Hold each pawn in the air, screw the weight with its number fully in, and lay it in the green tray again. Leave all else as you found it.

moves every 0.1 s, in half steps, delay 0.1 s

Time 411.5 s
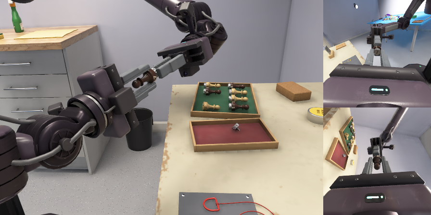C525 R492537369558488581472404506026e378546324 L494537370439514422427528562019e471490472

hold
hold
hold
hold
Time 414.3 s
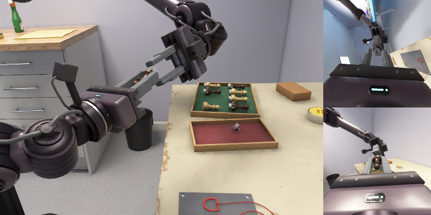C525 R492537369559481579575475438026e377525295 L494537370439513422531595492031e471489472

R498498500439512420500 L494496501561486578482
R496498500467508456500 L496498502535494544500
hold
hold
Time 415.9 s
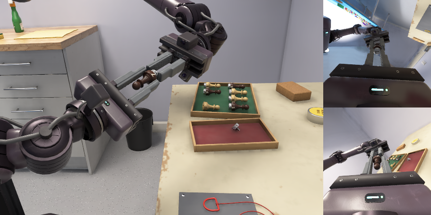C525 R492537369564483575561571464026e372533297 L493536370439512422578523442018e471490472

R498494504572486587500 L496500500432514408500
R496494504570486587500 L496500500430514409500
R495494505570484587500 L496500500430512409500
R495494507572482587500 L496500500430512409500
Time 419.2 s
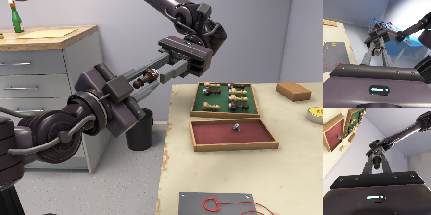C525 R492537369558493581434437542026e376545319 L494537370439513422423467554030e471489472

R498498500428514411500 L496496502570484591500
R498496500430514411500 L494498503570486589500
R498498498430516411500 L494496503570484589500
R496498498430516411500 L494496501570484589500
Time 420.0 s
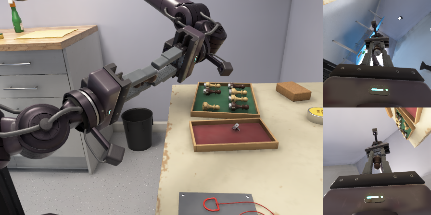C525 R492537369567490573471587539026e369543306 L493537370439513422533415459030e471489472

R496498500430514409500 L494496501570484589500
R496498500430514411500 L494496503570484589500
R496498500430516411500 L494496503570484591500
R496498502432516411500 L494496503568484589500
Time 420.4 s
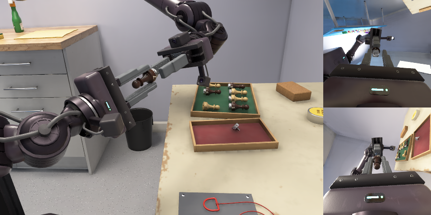C525 R492537369566483573538591487026e370538300 L494537370439513422577485438030e471490472

R496498502430514411500 L492496503570484589500
R498498502430514411500 L492496503570484589500
R498496502430514409500 L494498503570484591500e502502500
R496498502430514409500 L494496503570484591500
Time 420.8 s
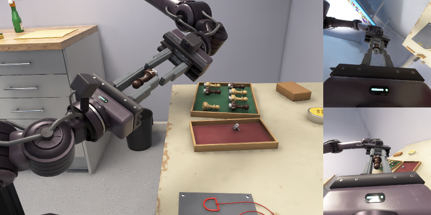C525 R492537369561479576578529445026e374531297 L494537370439514422565566461030e471490472

R496498500430516411500 L494494503570484589500
R496498500432516411500 L492496503570484589500e498500502
R496498500441512423500 L492496503559486577482e500498500
R496498502465506456500 L491498505533492544500
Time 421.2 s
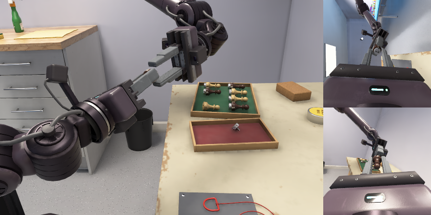C525 R492537369556481580562445444026e379522295 L494537370439514422506599513030e471490472

R498498502489502487500 L494496503
L494496503502500502500
hold
hold
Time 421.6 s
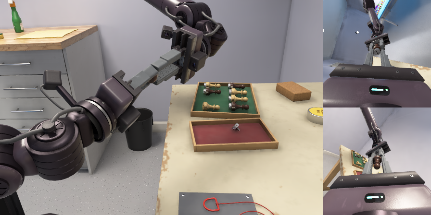C525 R492537369555482582548426452026e381519295 L494537370439513422485595528019e471490472

R496498500509498511500 L494496503489502487500
R496498500537492547500 L492496503463508453500
R496498500562488576500 L492496503440512425500
R496498500568486587500 L492496501432514413500
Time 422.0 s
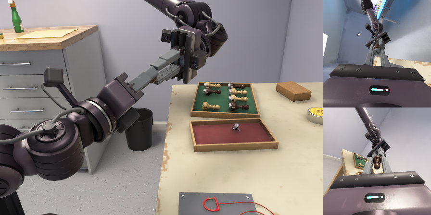C525 R492537369556481581560441445026e380521295 L494537370439513422502599516019e471490472

R496496500570486589500 L492496501430516409500
R498496500570486589500 L494498501430516409500
R498496500570484587500 L494498501430514409500
R498496502570484587500 L494498501430514409500
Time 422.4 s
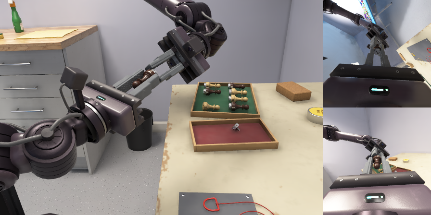C525 R492537369562480576579524443026e374530297 L493537370439513422561570464019e471491472

R496494504572484587500 L494498503432514409500
R496494504572484587500 L494498503432514409500
R496494504570484587500 L494498501430514409500
R496494504570484587500 L496500502430514409500
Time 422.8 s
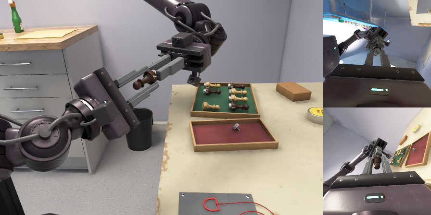C525 R492537368567483573542589483026e370537300 L493537370439513422578491438019e471490472

R495494505572484587500 L496498502430514409500
R493494505572482587500 L498498502430514407500
R493496505572482587500 L498498502430512407500
R493496507572484589500 L498500502430512409500
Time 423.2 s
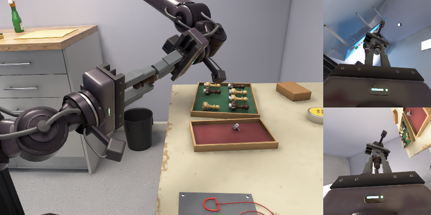C525 R493537368568490573475590536026e369542305 L493537369438513422538418457019e471490472

R493498507570484589500 L498498502432514409500
R493496507570482587500 L498498502430514409500
R493498507570482587500 L498498502430514409500
R495498505570484589500 L498496500430514409500
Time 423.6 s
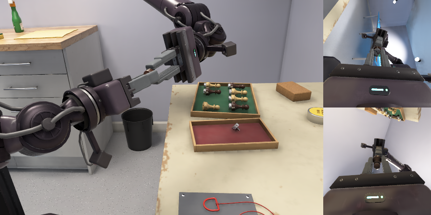C525 R492537368565495576427525564026e371545312 L493537369438513422471405508019e471490472

R495498505570484589500 L498496502430514409500
R493500505570484589500 L496496502430514409500
R495500505570484589500 L496496502430514407500e500502500
R496498504572484591500 L496496502430514407504
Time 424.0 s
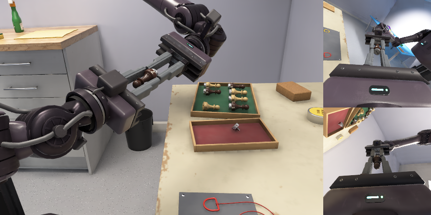C525 R492537369559494581432443546026e376545318 L493537369439513422425460552019e471490472

R496494504563486578500 L496496504439514420500
R496496504535492544500 L494496503465508456500
L494496501488502484500
hold
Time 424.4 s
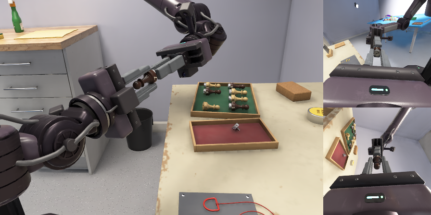C525 R492537369555490583472404507026e380544324 L493537369439513422426527562019e471490472

hold
hold
hold
L496496502500500500512e500514498
Le500514498
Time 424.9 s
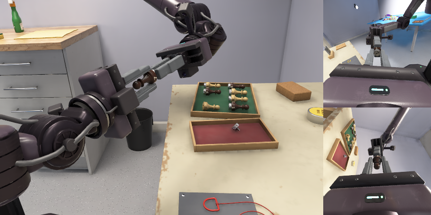C525 R492537369555490583473404507026e380544324 L493537369439513422427528562019e471490472

hold
hold
hold
hold
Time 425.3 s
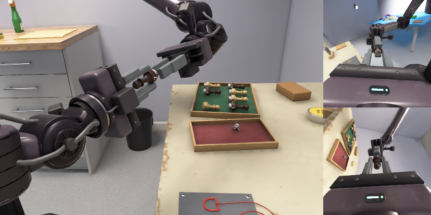C525 R492537369555490583473404506026e380544324 L493537369439513422427529562031e471491472

R498498500497500494500 L497496508502498500507
R498498500486502480500 L509494523
R496498500470506464500 L516492534506498497500e498458500
R496498500451512440500 L511492529521496488500e496432498
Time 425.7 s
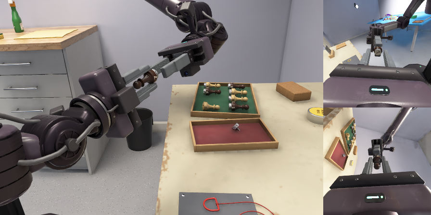C525 R492537369555490583467406511025e380544323 L495537371439514422427528562038e471489472

R496498500437514420500 L502494518536494482500e493406495
R496498498432514413500 L497494508547492475500e490396483
R496498498430514411500 L496498504554490472500e485392472
R498498498430514411500 L498498502556490472500
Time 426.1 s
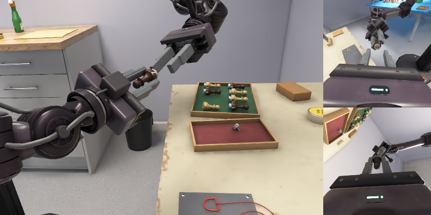C525 R492537369559495581428451549025e376545318 L497536375446540426427521565038e469470471

R498498500430516411500 L498500504556490472500
R498496500432516411500 L498500504556490472500
R496496500432516411500 L498500502556488472500
R496496500430516411500 L498500500554490472500e487428422
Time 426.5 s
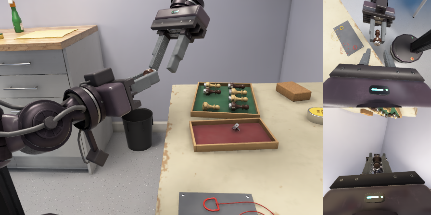C525 R492537369565495576430534562025e371545311 L498536376464577448425509565038e464447461

R498498500430514411500 L493502495545492475500e498456433
R498498500432514411500 L480504480530494485500e509486455
R498498500437514418500 L473504469515496492500e519506472
R498498502453510440500 L473502469e522514486
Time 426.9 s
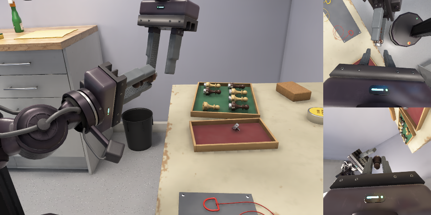C525 R492537369568489573482593531025e368542305 L496537373481595475421501562038e463437447

R496496502470506462500 L477500475500500500462e521516494
R496498500486504482500 L485500488500500500500e513512495
hold
hold
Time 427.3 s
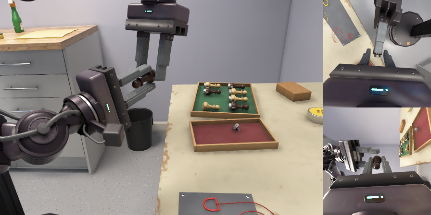C525 R492537369568485572514599507026e368540303 L492538368483596478421500561038e466439446

hold
hold
hold
R496498502
hold
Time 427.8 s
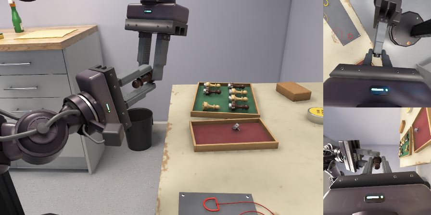C525 R492537369568485572514599506026e368540303 L492538368483596478421500561025e466439446

hold
R496498502500500498512
hold
hold
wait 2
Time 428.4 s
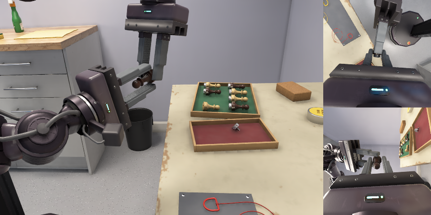C525 R492537369568485572515599507037e368541303 L492538368483596478421501561025e466439446

hold
R491500491500498500500 L501498506
R472504466 L515494524
R454508444502494502500 L526492537
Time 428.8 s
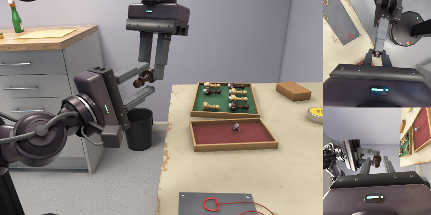C525 R491537367567485572515599507038e368540302 L493538369483596478421500561025e466439447

R450512444507486507500 L522496537500496500500
R459510457509482507500 L520506537500482500500
R478506477505488505500 L530524556498456498500
L539540579496434496500
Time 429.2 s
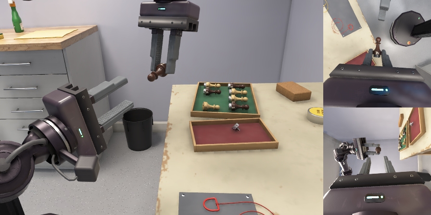C525 R482540356561484578510599512038e361539296 L499539378486596476415501553025e465440452

R498498504 L542550591495422495500
L541554595495416495500e472544571
L543554594497414494500e468524551
L546552592497414494500e472514535
